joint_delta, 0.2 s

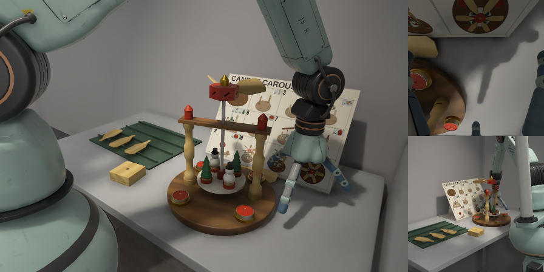R joints 36 43 99 8 33 81, 399 -311 40, 0 -1 -100, -54 -84 1, 142, tips 0 -108 129, 93 54 131, -93 54 131. Torso joints 279. Base. Camera -150 -400 399, 77 50 -40, 55 -84 1

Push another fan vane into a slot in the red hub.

Rt500498497i502501498m498502498 B500500500
